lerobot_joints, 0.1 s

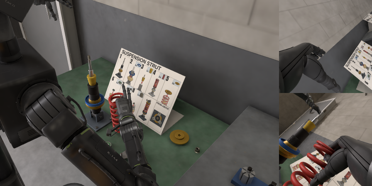R joints 25 55 -65 122 28 10 17, 395 -17 179, 35 73 -58, 25 53 81, 29, tips 13 -13 102, 17 26 69, 8 30 64, -15 121 82, -32 104 71. L joints 126 107 -95 100 133 -65 -34, 401 451 461, 40 -43 -81, -71 41 -57, 81, tips 13 10 103, 18 -89 104, 3 -90 105, -11 -90 102, -24 -88 86. Torso joints 679. Base. Camera -37 -694 835, 51 63 -59, 78 -63 0
{"right_j1.pos": 25.3, "right_j2.pos": 54.8, "right_j3.pos": -64.7, "right_j4.pos": 121.9, "right_j5.pos": 28.3, "right_j6.pos": 9.6, "right_j7.pos": 16.7, "right_grip.pos": 36, "right_thumb_x.pos": 12.6, "right_thumb_y.pos": -13.1, "right_thumb_z.pos": 102.3, "right_index_x.pos": 16.9, "right_index_y.pos": 26.1, "right_index_z.pos": 69.3, "right_middle_x.pos": 7.7, "right_middle_y.pos": 30.4, "right_middle_z.pos": 63.6, "right_ring_x.pos": -15.1, "right_ring_y.pos": 121.4, "right_ring_z.pos": 81.7, "right_little_x.pos": -32.5, "right_little_y.pos": 103.7, "right_little_z.pos": 70.9, "left_j1.pos": 125.9, "left_j2.pos": 107.1, "left_j3.pos": -94.8, "left_j4.pos": 100.3, "left_j5.pos": 133.5, "left_j6.pos": -65.4, "left_j7.pos": -34.3, "left_grip.pos": 100, "left_thumb_x.pos": 12.6, "left_thumb_y.pos": 10.3, "left_thumb_z.pos": 103.3, "left_index_x.pos": 17.7, "left_index_y.pos": -89.1, "left_index_z.pos": 104.2, "left_middle_x.pos": 3.3, "left_middle_y.pos": -89.5, "left_middle_z.pos": 105.2, "left_ring_x.pos": -10.5, "left_ring_y.pos": -90.1, "left_ring_z.pos": 102.1, "left_little_x.pos": -23.6, "left_little_y.pos": -87.9, "left_little_z.pos": 85.7, "t1.pos": 678.9, "forward.pos": 0.0, "left.pos": 0.0, "turn_left.pos": 0.0}

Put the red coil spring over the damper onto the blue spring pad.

{"right_j1.pos": 26.7, "right_j2.pos": 56.7, "right_j3.pos": -61.8, "right_j4.pos": 127.0, "right_j5.pos": 30.2, "right_j6.pos": 5.3, "right_j7.pos": 18.2, "right_grip.pos": 17, "right_thumb_x.pos": 12.3, "right_thumb_y.pos": 1.6, "right_thumb_z.pos": 106.1, "right_index_x.pos": 16.8, "right_index_y.pos": 25.0, "right_index_z.pos": 67.4, "right_middle_x.pos": 7.5, "right_middle_y.pos": 30.8, "right_middle_z.pos": 61.7, "right_ring_x.pos": -15.1, "right_ring_y.pos": 120.5, "right_ring_z.pos": 82.3, "right_little_x.pos": -32.4, "right_little_y.pos": 103.4, "right_little_z.pos": 71.6, "left_j1.pos": 125.9, "left_j2.pos": 107.2, "left_j3.pos": -94.8, "left_j4.pos": 100.4, "left_j5.pos": 133.5, "left_j6.pos": -65.4, "left_j7.pos": -34.3, "left_grip.pos": 100, "left_thumb_x.pos": 12.6, "left_thumb_y.pos": 10.3, "left_thumb_z.pos": 103.3, "left_index_x.pos": 17.7, "left_index_y.pos": -89.1, "left_index_z.pos": 104.2, "left_middle_x.pos": 3.3, "left_middle_y.pos": -89.5, "left_middle_z.pos": 105.2, "left_ring_x.pos": -10.6, "left_ring_y.pos": -90.1, "left_ring_z.pos": 102.1, "left_little_x.pos": -23.7, "left_little_y.pos": -87.9, "left_little_z.pos": 85.7, "t1.pos": 679.3, "forward.pos": 0.2, "left.pos": 0.1, "turn_left.pos": 0.0}
